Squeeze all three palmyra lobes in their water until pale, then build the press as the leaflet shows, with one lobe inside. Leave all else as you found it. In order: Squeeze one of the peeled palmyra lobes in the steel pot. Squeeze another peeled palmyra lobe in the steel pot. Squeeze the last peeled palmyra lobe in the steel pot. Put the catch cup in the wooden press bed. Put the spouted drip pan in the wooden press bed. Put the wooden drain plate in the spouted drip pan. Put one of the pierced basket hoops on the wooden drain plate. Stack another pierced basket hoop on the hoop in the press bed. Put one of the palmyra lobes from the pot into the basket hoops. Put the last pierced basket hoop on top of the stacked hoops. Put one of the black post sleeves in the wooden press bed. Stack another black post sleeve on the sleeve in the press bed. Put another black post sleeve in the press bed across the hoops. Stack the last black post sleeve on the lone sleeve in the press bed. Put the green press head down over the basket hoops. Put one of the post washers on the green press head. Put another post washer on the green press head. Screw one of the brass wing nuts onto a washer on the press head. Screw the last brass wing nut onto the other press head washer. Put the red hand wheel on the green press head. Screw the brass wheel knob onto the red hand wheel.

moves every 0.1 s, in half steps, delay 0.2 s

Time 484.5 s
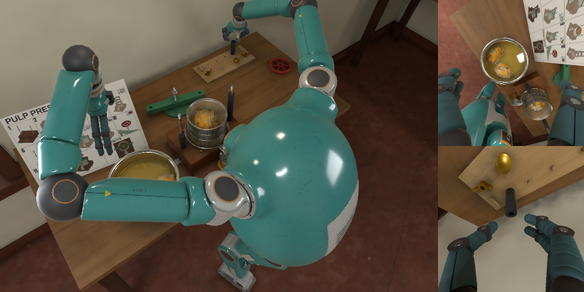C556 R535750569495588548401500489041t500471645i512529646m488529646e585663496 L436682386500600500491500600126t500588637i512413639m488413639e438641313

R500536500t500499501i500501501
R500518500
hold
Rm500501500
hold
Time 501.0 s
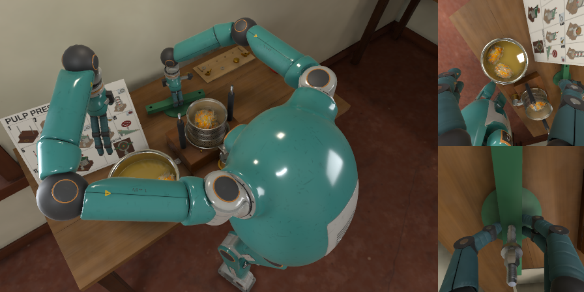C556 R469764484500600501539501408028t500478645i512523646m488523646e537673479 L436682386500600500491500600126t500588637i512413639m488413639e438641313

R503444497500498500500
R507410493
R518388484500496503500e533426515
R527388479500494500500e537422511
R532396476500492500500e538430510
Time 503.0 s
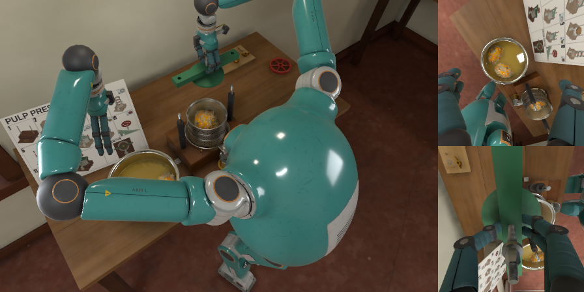C556 R505692459499600501558501419028t500478645i512523647m488523646e576629483 L436682386500600500491500600126t500588637i512413639m488413639e438641313

hold
hold
hold
hold
R500494477
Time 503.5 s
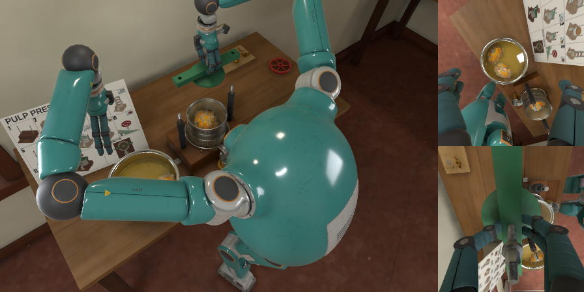C556 R505692459500600501558501419028t500478645i512523647m488523646e576629483 L436682386500600500491500600126t500588637i512413639m488413639e438641313

R498494451499498499500
R498492425
R499492412e466476475
R499494418499500499500e463476472
R499500435e467486479
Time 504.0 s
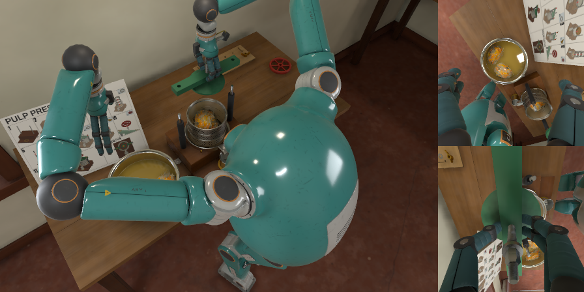C556 R504692445500600500559500419028t500478645i512523647m488523646e570626479 L436682386500600500491500600126t500588637i512413639m488413639e438641313

R500514455499500499500e474496489
R500526475e480502495
R500532489e483506497
R500528497e490508502
R500514500e494508503
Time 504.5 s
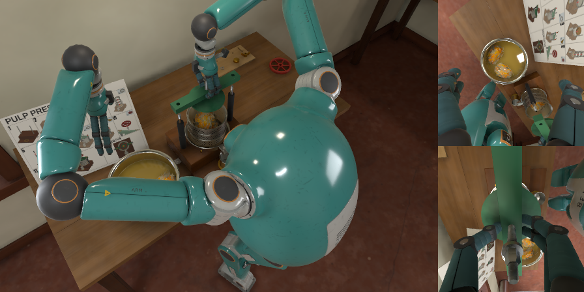C556 R504698434502600500559499419028t500478645i512523647m488523646e563625477 L436682386500600500491500600126t500588637i512413639m488413639e438641313

R501502499e500504503
Re501498499
hold
R500492500
hold
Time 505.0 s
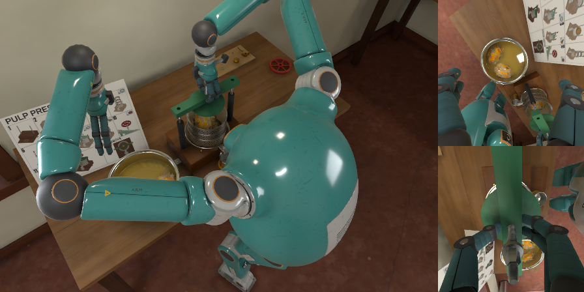C556 R504701434502600500559499419028t500478645i512523647m488523646e563626477 L436682386500600500491500600126t500588637i512413639m488413639e438641313

R500496500
R500500500
R500502500501502501500
R500504500
R500504500
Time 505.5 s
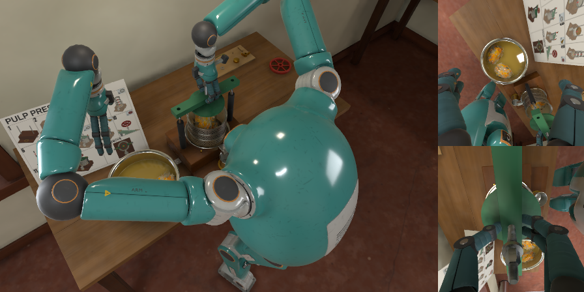C556 R504702434501600500559499419028t500478645i512523647m488523646e562627477 L436682386500600500491500600126t500588637i512413639m488413639e438641313

R500504500
R500502500
hold
hold
hold
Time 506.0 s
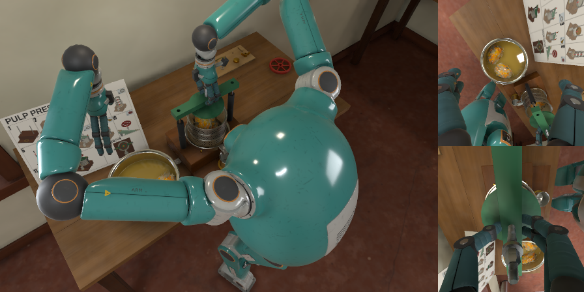C556 R504705435501600500558499419028t500478645i512523647m488523646e562628478 L436682386500600500491500600126t500588637i512413639m488413639e438641313

hold
hold
R501490499
hold
hold
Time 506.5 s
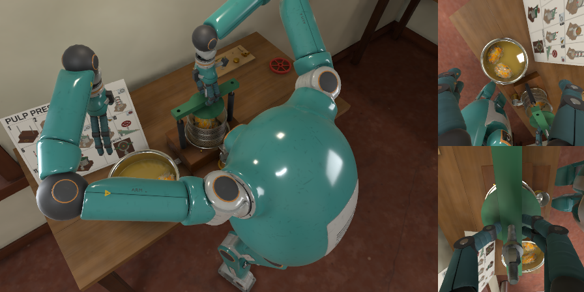C556 R504705435501600500558499419028t500478645i512523647m488523646e562627478 L436682386500600500491500600126t500588637i512413639m488413639e438641313

hold
R500510497e493500496
R500528497e489504497
R501534499500500497500
R500528500
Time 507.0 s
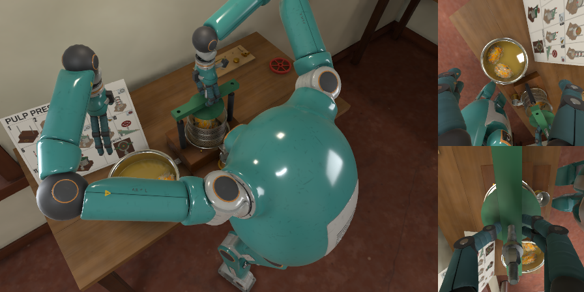C556 R504708434501600500559499419028t500478645i512523647m488523646e560628478 L436682386500600500491500600126t500588637i512413639m488413639e438641313

R500532500
R500538500
hold
hold
hold
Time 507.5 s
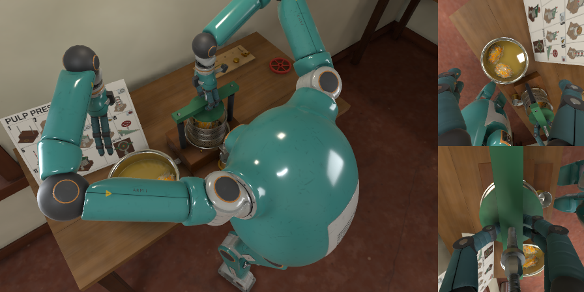C556 R504711434501600500558499419027t500479644i512523646m488523646e559630478 L436682386500600500491500600126t500588637i512413639m488413639e438641313

R499494501500500500500
hold
hold
hold
R500492500
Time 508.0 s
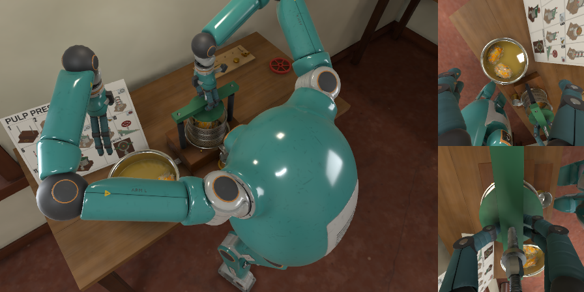C556 R504711434501600500558499419028t500479644i512523647m488523646e559630478 L436682386500600500491500600126t500588637i512413639m488413639e438641313

hold
R500494500
hold
Rt500526489i500477492m500479493
R501510499t500513496i500489497m500489497
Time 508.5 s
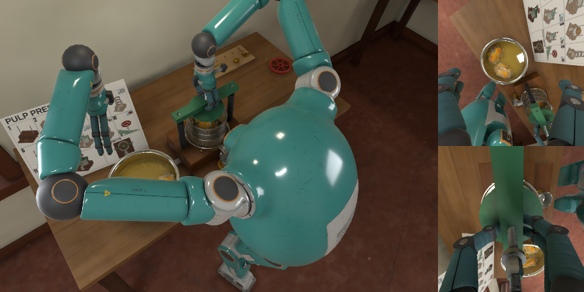C556 R504711434501600500558499419028t500478644i512523647m488523646e559630478 L436682386500600500491500600126t500588637i512413639m488413639e438641313

R504524499t500499500i500501500m500501500
R504528499t500498500i500502500m500502500
Rt500498500i500503500m500503500
Rt500497500i500504500m500504500
Rt500491500i500509500m500508500
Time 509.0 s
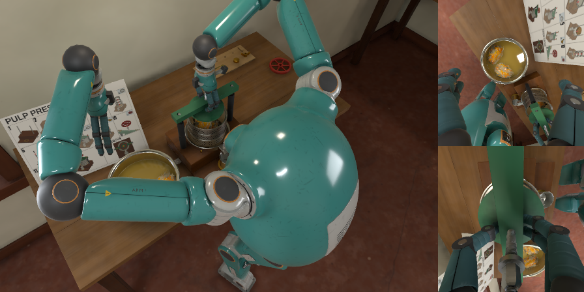C556 R504712434500600500558500419033t500475645i512525647m488525646e559630479 L436682386500600500491500600126t500588637i512413639m488413639e438641313

Rt500489500
Rt500492500
Rm500503500
hold
hold
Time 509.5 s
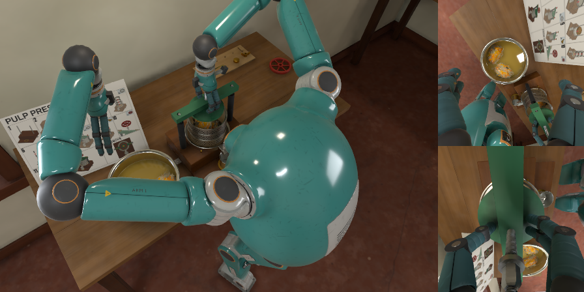C556 R504712434500600500558500419051t500465645i512534647m488533646e559631479 L436682386500600500491500600126t500588637i512413639m488413639e438641313

R504516501
R504504501
R504482501
R504452501500500497500
R503420500e524468487
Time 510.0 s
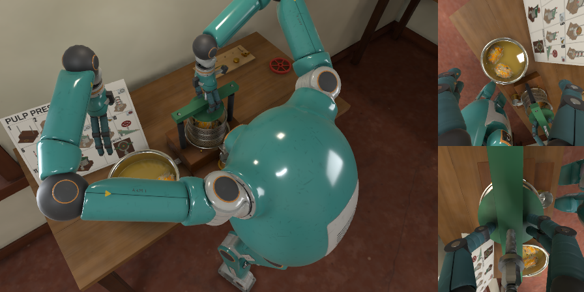C556 R504711434501600500558499419052t500465645i512534647m488534646e559630479 L436682386500600500491500600126t500588637i512413639m488413639e438642313

R503414500e525466486
R501420499e520472486
R500434500e514478489
R500452500e508486491
R500470500e506490494
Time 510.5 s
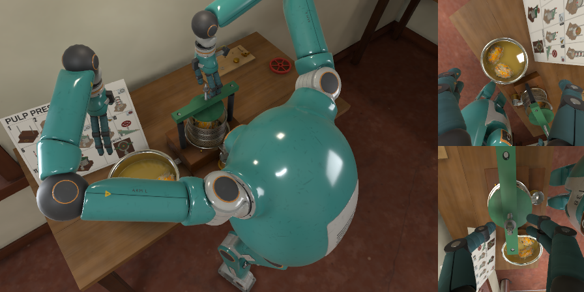C556 R504691434502600500558499419052t500465645i512534647m488534646e565623476 L436682386500600500491500600126t500588637i512413639m488413639e438642313

hold
hold
hold
hold
hold
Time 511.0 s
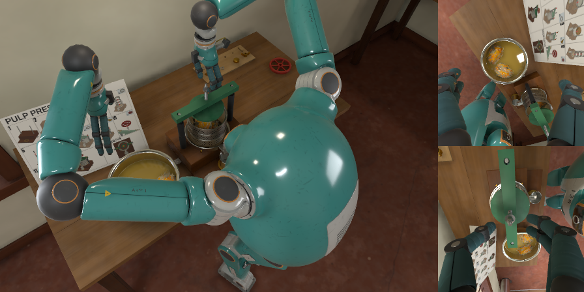C556 R504687434502600500558499419052t500465645i512534647m488534646e566622475 L436682386500600500491500600126t500588637i512413639m488413639e438641313

hold
R500502500
hold
hold
R500504500
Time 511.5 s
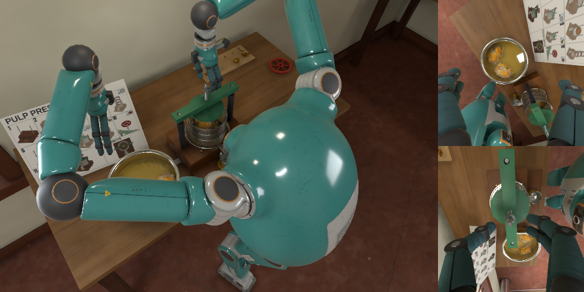C556 R504687434502600500558499419052t500465645i512534647m488534646e566622475 L436682386500600500491500600126t500588637i512413639m488413639e438641313

R500522500
R499546501
R499564501
R497572500e480522509
R499564499e484514504
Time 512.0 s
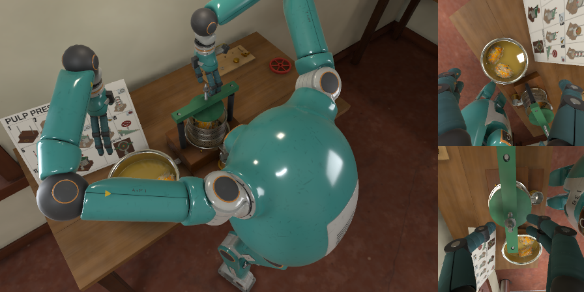C556 R504695434502600500558499419052t500465645i512534647m488534646e564625477 L436682386500600500491500600126t500588637i512413639m488413639e438641313

R500548500
R500536500
R500528500
R500516500
hold
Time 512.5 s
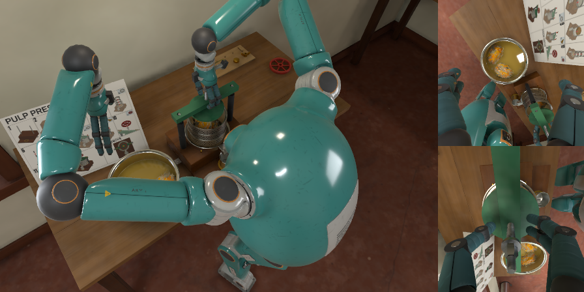C556 R504708434502600500558499419052t500465645i512534647m488534646e560629478 L436682386500600500491500600126t500588637i512413639m488413639e438641313

R500500500
hold
Rt500504501i500495500m500496501
hold
Rt500504500i500494499m500495500
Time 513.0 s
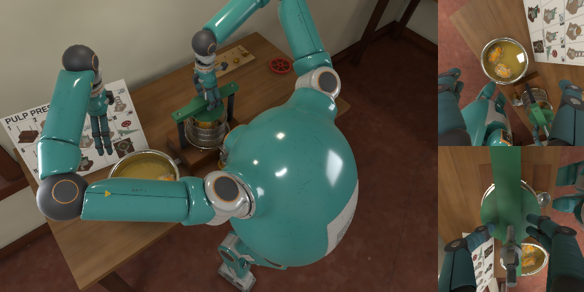C556 R504709434502600500558499419051t500466645i512533647m488533646e560629478 L436682386500600500491500600126t500588637i512413639m488413639e438641313

Rt500505500i500494500m500494500
Rt500506500i500494500m500494500
Ri500495500m500495500
Rt500505500i500495500m500494500
Rt500505500i500495500m500494500
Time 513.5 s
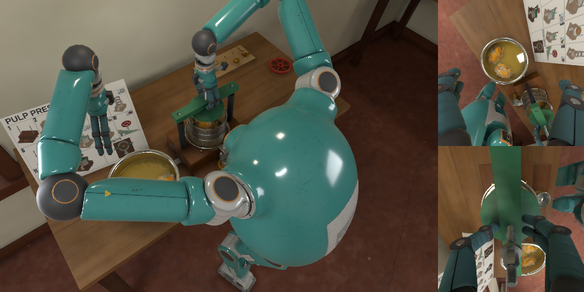C556 R504709434502600500558499419035t500473646i512525647m488525647e560629478 L436682386500600500491500600126t500588637i512413639m488413639e438642313

Rt500503500i500498500m500494500
Rt500506498i500495498m500495498
Rt500517493i500487495m500488495
Rt500527488i500480492m500480492
Rt500528487i500478492m500478492
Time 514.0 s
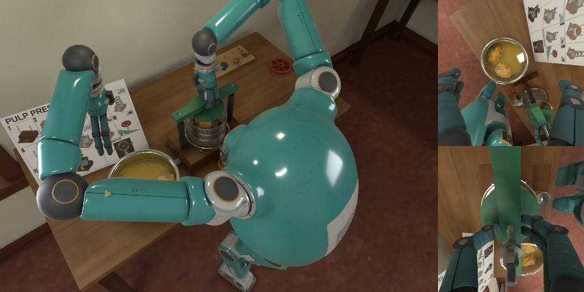C556 R504709434502600500558499419030t500476646i512522646m488523647e560629478 L436682386500600500491500600126t500588637i512413639m488413639e438642313

Ri500478492m500478492
Rt500527488
hold
hold
hold
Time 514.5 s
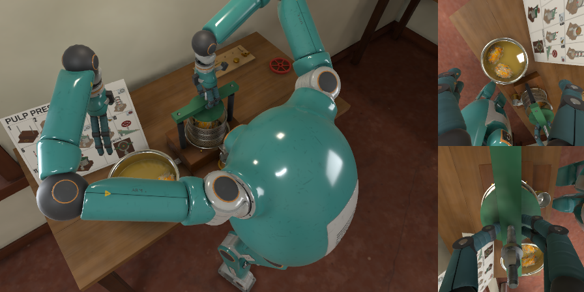C556 R504709434502600500558499419028t500477645i512522646m488522646e560629478 L436682386500600500491500600126t500588637i512413639m488413639e438642313

hold
R500496500
hold
hold
R500494500
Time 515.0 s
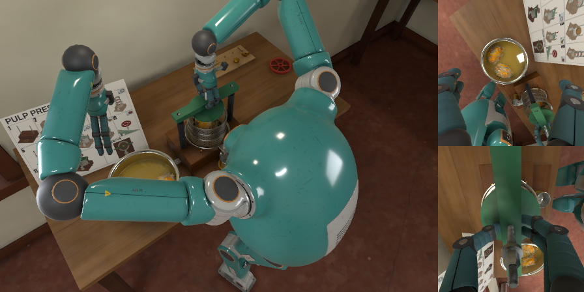C556 R504709434502600500558499419028t500477645i512522646m488522646e560629478 L436682386500600500491500600126t500588637i512413639m488413639e438642313

R500492500
hold
R500490500
R500490500
hold
